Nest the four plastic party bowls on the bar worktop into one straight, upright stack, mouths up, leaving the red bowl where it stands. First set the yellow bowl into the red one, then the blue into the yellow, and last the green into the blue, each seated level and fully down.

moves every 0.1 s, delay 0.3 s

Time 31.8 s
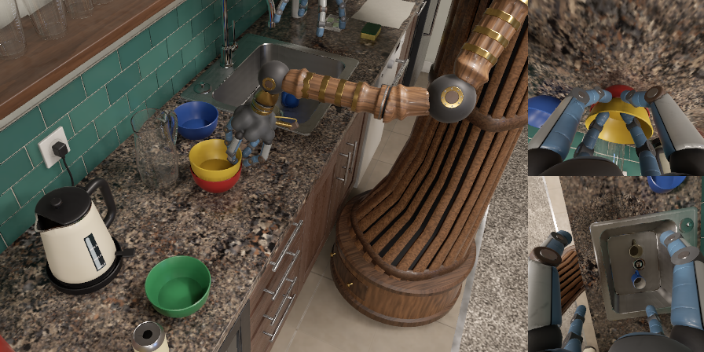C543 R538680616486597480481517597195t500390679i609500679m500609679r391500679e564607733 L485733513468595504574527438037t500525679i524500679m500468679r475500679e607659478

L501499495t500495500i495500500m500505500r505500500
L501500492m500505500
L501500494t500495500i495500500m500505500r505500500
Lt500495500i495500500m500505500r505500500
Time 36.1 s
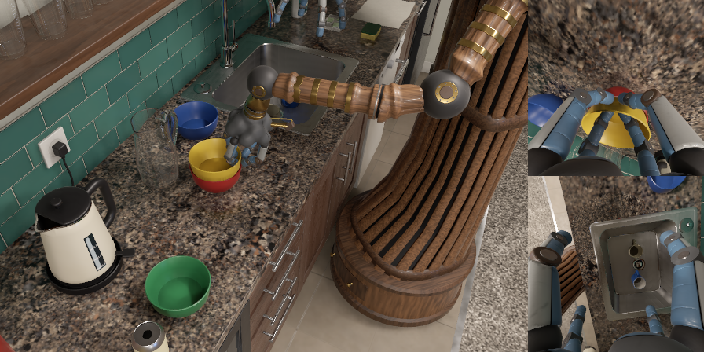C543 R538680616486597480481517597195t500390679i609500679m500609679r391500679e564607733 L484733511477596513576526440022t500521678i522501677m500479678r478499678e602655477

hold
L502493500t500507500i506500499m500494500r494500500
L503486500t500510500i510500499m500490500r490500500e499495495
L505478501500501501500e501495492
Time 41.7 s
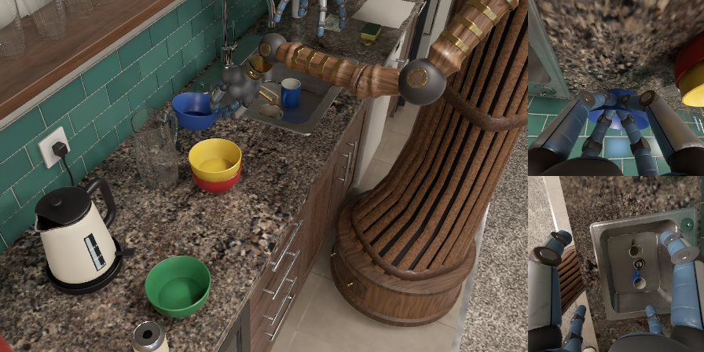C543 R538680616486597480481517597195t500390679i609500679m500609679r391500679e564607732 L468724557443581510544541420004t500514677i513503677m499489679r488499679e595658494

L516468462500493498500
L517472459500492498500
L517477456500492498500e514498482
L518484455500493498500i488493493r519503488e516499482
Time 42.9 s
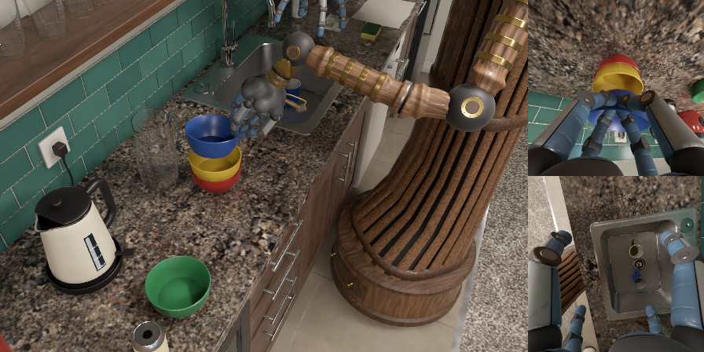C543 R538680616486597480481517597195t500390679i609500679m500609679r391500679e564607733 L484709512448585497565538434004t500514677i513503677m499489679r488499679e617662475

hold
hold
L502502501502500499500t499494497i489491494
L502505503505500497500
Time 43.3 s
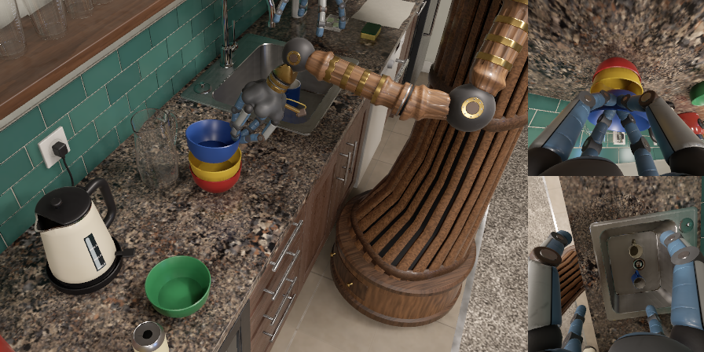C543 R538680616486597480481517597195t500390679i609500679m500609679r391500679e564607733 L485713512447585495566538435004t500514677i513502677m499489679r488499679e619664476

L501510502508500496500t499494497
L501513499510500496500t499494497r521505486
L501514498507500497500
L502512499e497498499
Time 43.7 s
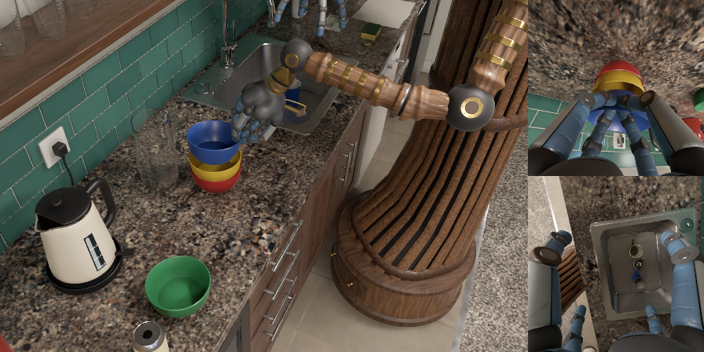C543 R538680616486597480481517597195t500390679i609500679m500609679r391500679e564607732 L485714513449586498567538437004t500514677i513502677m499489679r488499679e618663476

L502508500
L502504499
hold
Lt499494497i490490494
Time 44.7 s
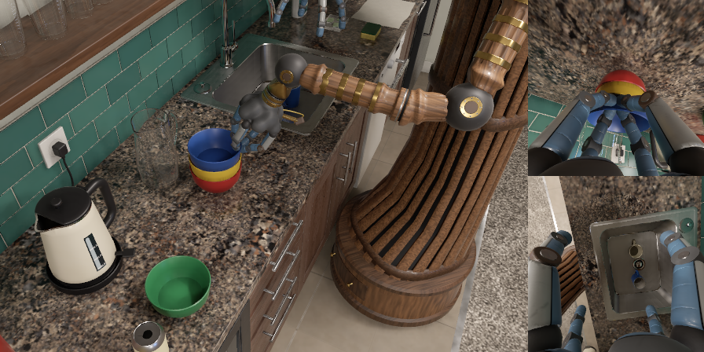C543 R538680616486597480481517597195t500390679i609500679m500609679r391500679e564607733 L485722513454588507569541440004t500513677i513502677m499489679r488499679e617663476

Lt500502500i503499500m501498499r499501499
Lt500503500i503499500m501498499r498501499
Lt500510501i510498501m501487499r490501499
Lt500512501m502486499r488501499
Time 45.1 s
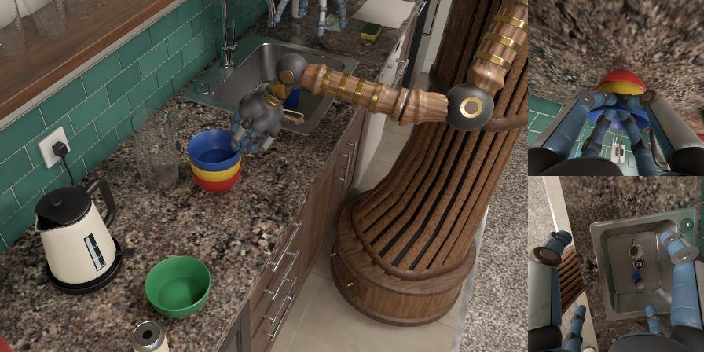C543 R538680616486597480481517597195t500390679i609500679m500609679r391500679e564607733 L485722513454588507569541440009t500515677i515503677m499487680r485499680e617663476

Lt500507501i506498501m502485499r490501500
Lt500501501i503499501m501495501r496500501
Lm500500501
Lm500503501
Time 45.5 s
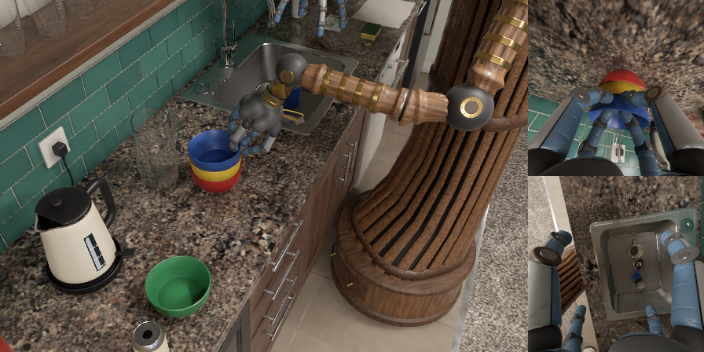C543 R538680616486597480481517597195t500390679i609500679m500609679r391500679e564607733 L485722513453588507569541440030t500526678i523501678m500476678r477500678e617663477

hold
hold
L503493500t500503500i504500501m500498500r497500500
L504484499t500509500i509500501m500492500r491500500
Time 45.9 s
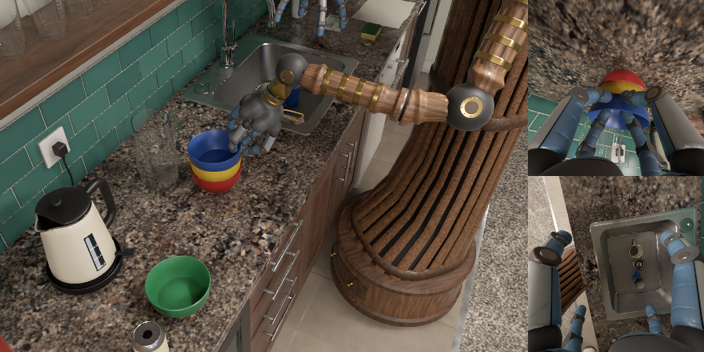C543 R538680616486597480481517597195t500390679i609500679m500609679r391500679e564607733 L485722513453588507569541440031t500525679i524500678m500474679r475500679e618663477

L505473496t500509500i510500500m500491500r491500500
L505467489499499500500t500507500
L502471473498496500500
L498479458498494501500
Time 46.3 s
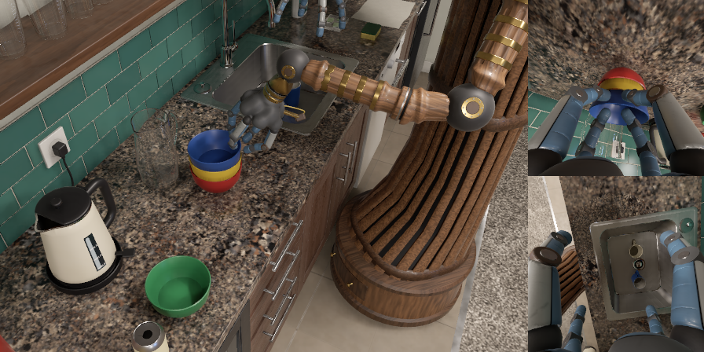C543 R538680616486597480481517597195t500390679i609500679m500609679r391500679e564607733 L486717513453588507569541440039t500530679i529500679m500471679r471500679e618663476

L496489449498493501500e501490484
L495496446497493501500e500490485
L493501446497492502500e500492489
L493504447496491502500e499494492
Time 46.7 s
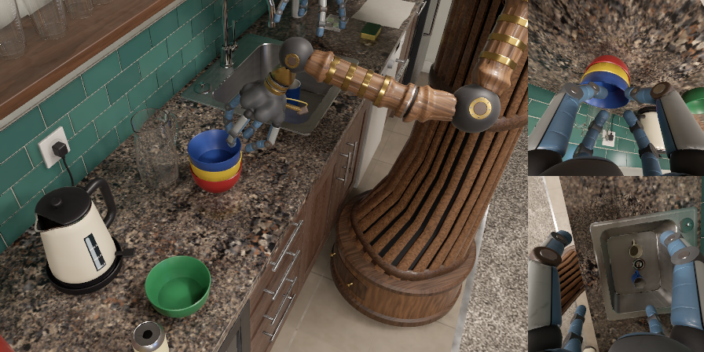C543 R538680616486597480481517597195t500390679i609500679m500609679r391500679e564607733 L485706499452588501572540444049t500535679i535500679m500466679r466500679e619661471

L494506448496490503500e498495493
L493507448496490503500
L493509448496491503500
L492511449496491503500
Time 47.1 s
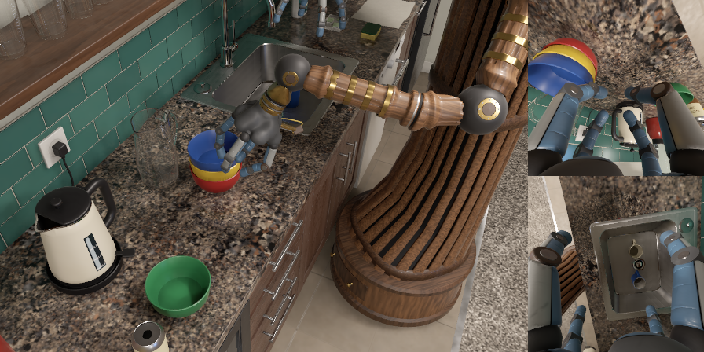C543 R538680616486597480481517597195t500390679i609500679m500609679r391500679e564607733 L482708475451587491578539451049t500535679i535500679m500466679r466500679e619657466

L492512449496491503500
L492513449496492503500e490490494
L493514449497494503500
L493515452497495503500
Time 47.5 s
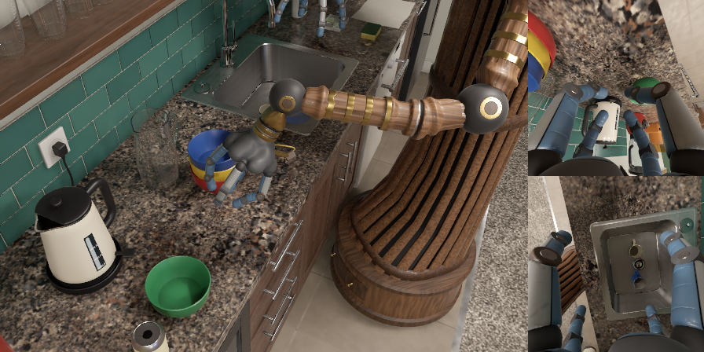C543 R538680616486597480481517597195t500390679i609500679m500609679r391500679e564607733 L477712452450584479583540461049t500535679i535500679m500466679r466500679e618655464

L493515458
L494513466499499501500
L496511479
L499507489
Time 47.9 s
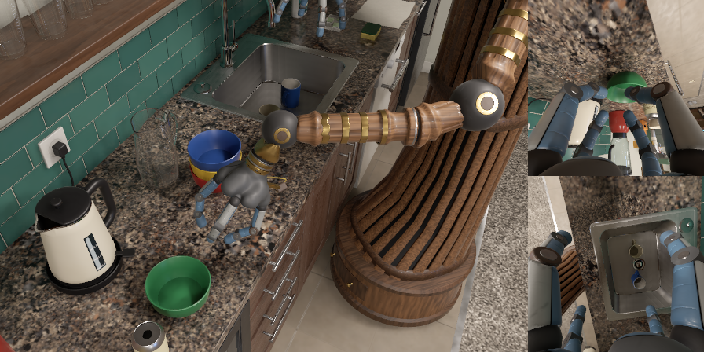C543 R538680616486597480481517597195t500390679i609500679m500609679r391500679e564607733 L473719430449581472585541466049t500535679i535500679m500466679r466500679e614651461

L501504496
hold
L501499501
hold
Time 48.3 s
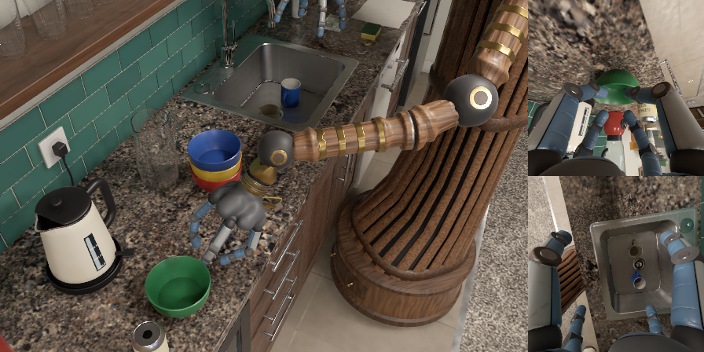C543 R538680616486597480481517597195t500390679i609500679m500609679r391500679e564607733 L471724421449581471585542467049t500535679i535500679m500466679r466500679e609647460

hold
hold
L500505499t500495500i496500500m500505500r505500500
L499511499
L498518498i496500500
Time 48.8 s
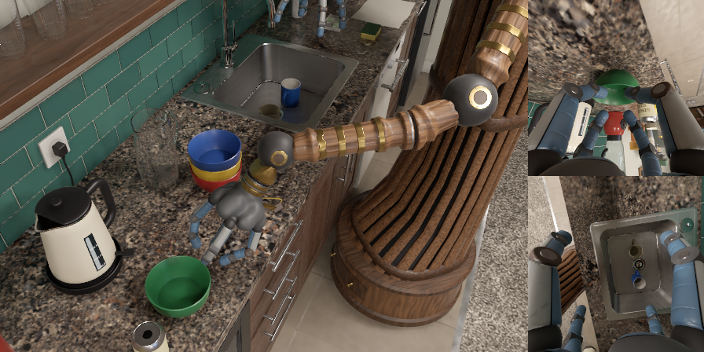C543 R538680616486597480481517597195t500390679i609500679m500609679r391500679e564607733 L471724421449581471585542467049t500535679i535500679m500466679r466500679e609647460

L497522497i497500499m500503499r504500498
L496523498t500495498i492500497m500508497r509500496
L497520498t500496500i496500500m500503500r503500500
L498516498t500496500m500503501r502500501
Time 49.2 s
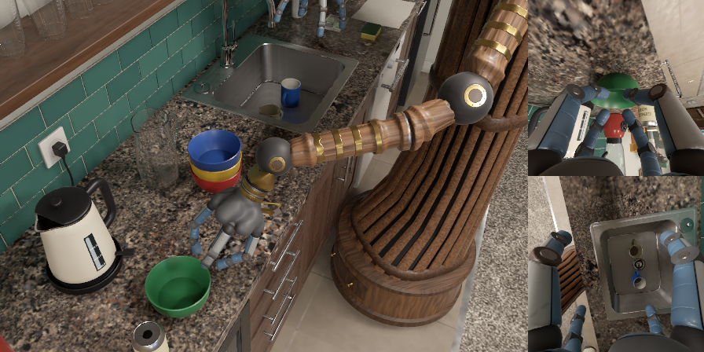C543 R538680616486597480481517597195t500390679i609500679m500609679r391500679e564607733 L470729420449581471585541466041t500530679i531500679m500470679r470500679e606647462

L499512499t500498501i499500502m500502502r501500502
L501508500t500496501i497500501m500504501r504500501
L502504500t500496500i496500500m500505500r505500500
L502501500t500495500i495500500m500506500r505500500
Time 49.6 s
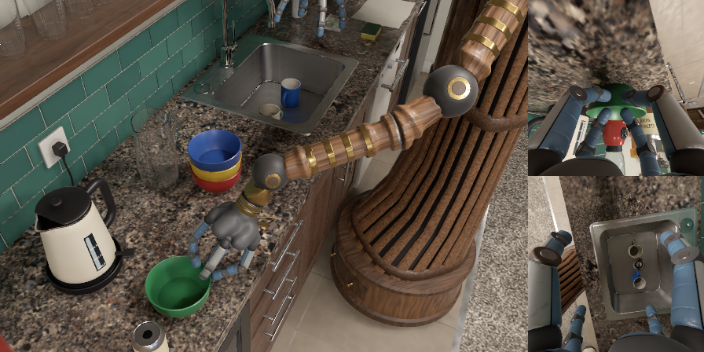C543 R538680616486597480481517597195t500390679i609500679m500609679r391500679e564607733 L468739419449581471585542466032t500526678i527500678m500474678r474500678e599645466

Lt500495500i495500500m500506500r506500500
Lt500495500i495500500m500506499r505500500
Lt500495500i495500500m500507499r506500500
Lt500497500i494500500m500507499r506500500
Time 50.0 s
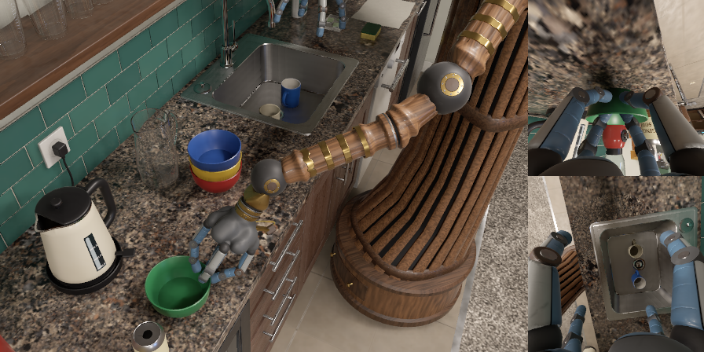C543 R538680616486597480481517597195t500390679i609500679m500609679r391500679e564607733 L468741419449581471585542466023t500522679i523500679m500478679r479500679e597644468

Lt500500499i495500500r506500500
Lt500501499i499500499m500507499r507500499
Lm501508499r508501499
Lr508501498
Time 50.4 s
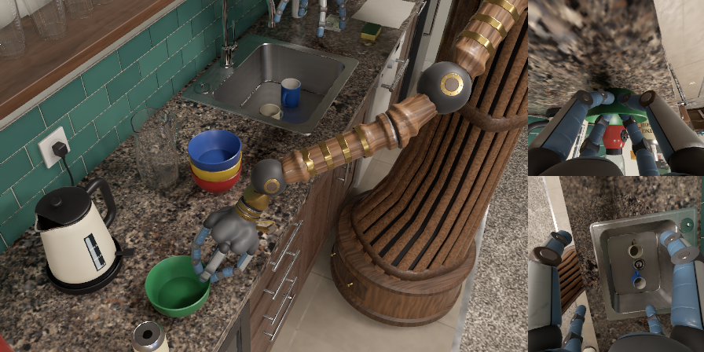C543 R538680616486597480481517597195t500390679i609500679m500609679r391500679e564607733 L468741419449581471585541467014t500517680i518500679m500484680r484500680e597644468

Lt500499499i496499498m501505497r505501497
Lt500494497i489498495m500511493r511500493
Lt500489494i483498491m500517488r517500488
Lt500488493i481498489m500520487r520500487
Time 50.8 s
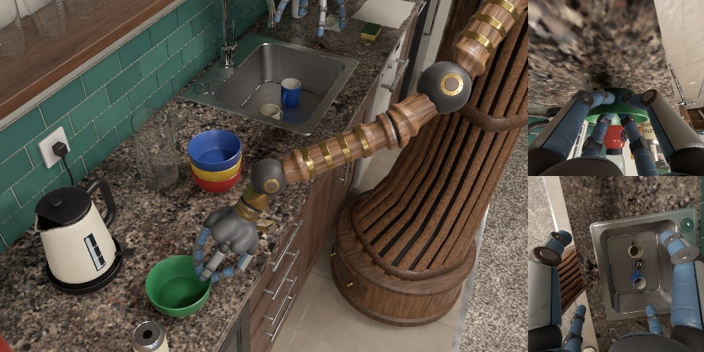C543 R538680616486597480481517597195t500390679i609500679m500609679r391500679e564607733 L468741419449581471585541467012t500519679i518501679m499487681r487500681e597644468

Lt500489494i482498490
L501497500
L502496501
L502497501
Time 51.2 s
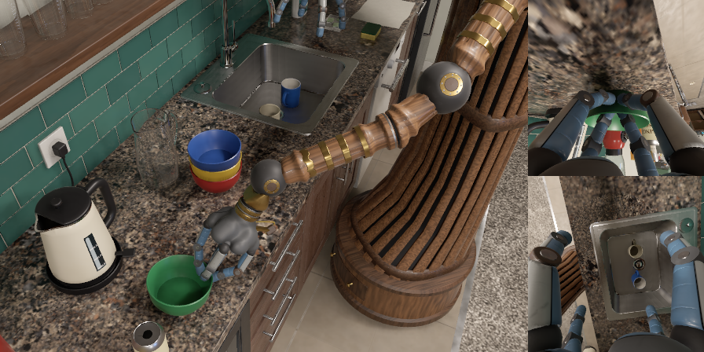C543 R538680616486597480481517597195t500390679i609500679m500609679r391500679e564607733 L468742419449581471585541467008t500517678i516502678m500489679r490500679e597644468

hold
hold
hold
L502494500
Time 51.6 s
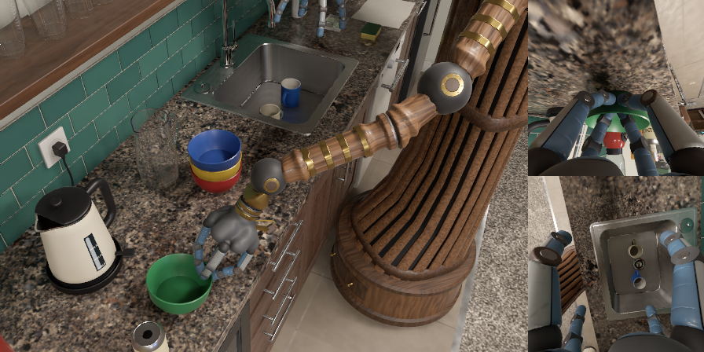C543 R538680616486597480481517597195t500390679i609500679m500609679r391500679e564607733 L468741419449581471585541467007t500517678i516502678m500489679r490500679e597644467

L502488501
L503479504e508499491
L503472509e512500490
L505467519e516505492
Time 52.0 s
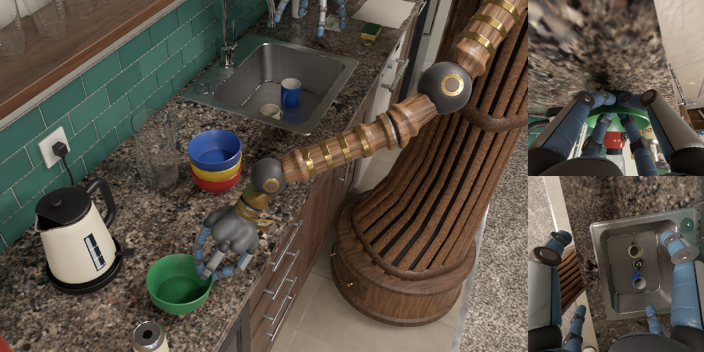C543 R538680616486597480481517597195t500390679i609500679m500609679r391500679e564607733 L468740419449581471585541467007t500517678i516502678m500489679r490500679e597645467

L507466531500501500500
L507467538500503500500
L508470542500504499500
L508474545500505499500
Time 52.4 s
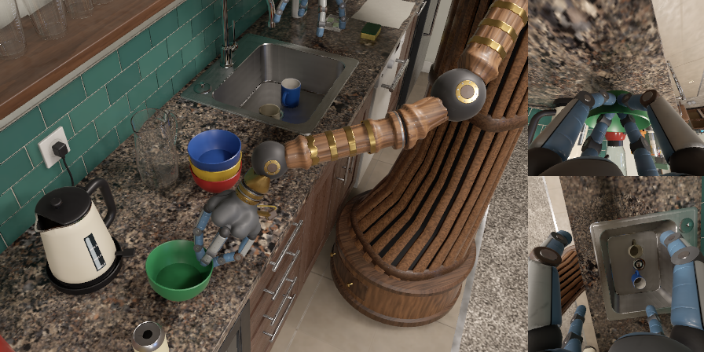C543 R538680616486597480481517597195t500390679i609500679m500609679r391500679e564607733 L469729424449581471585541467007t500517678i515502678m500489679r490500679e605646463

L508477547501507499500e508506501
L509479547501508498500e506504500
L510480548501508498500t500491495i484497491m500520487e504504502
L510482549501509498500e502504504
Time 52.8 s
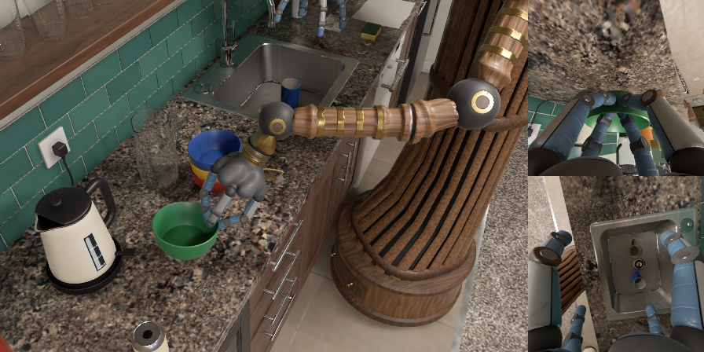C543 R538680616486597480481517597195t500390679i609500679m500609679r391500679e564607733 L472716442448582474583540462007t500517678i515502678m500489679r490500679e613652463

L509484549500509499500e501503504
L509485550500509499500
L510486551501509499500
L510489551501509499500
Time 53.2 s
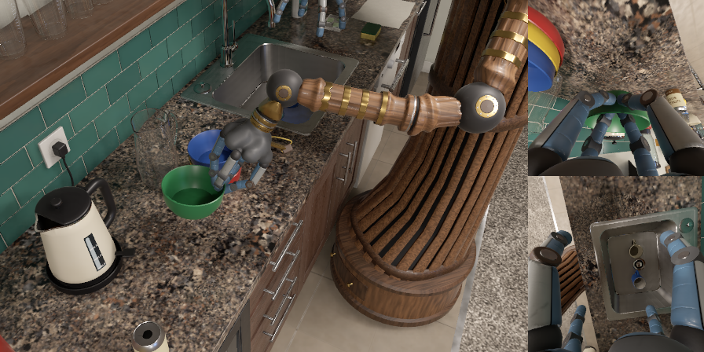C543 R538680616486597480481517597195t500390679i609500679m500609679r391500679e564607733 L476708463448583481579539453007t500517678i515502678m500489679r490500679e617654464

L510491551501509499500
L510493551501508499500e493502508
L510496549501506499500e493502508
L509501542500505500500
